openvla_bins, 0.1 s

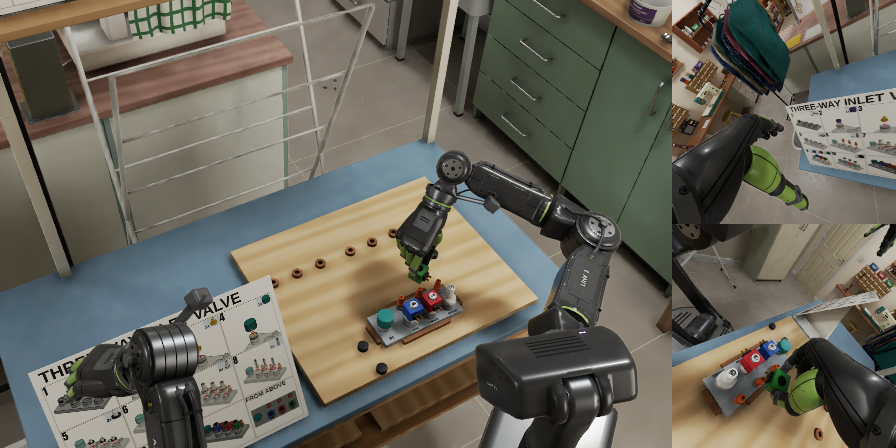R 172 90 1522, -4 70 71, -60 55 -58, 14, tips 16 27 124, 16 68 125, 7 45 63, -10 43 56, -22 42 51. L -291 237 1019, -3 68 73, 91 33 -26, 96, tips 15 12 123, 21 -106 124, 4 -106 125, -13 -107 122, -28 -104 102. Base. Camera 1287, 3 -68 -73

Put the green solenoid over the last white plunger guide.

137 128 122 126 138 139 0 128 128 128 128 128 128 128 128 128 128 128 128 128 128 128 128 128 128 128 128 128 255 128 128 128 128 128 128 128 128 128 128 128 128 128 128 128 128 128 128
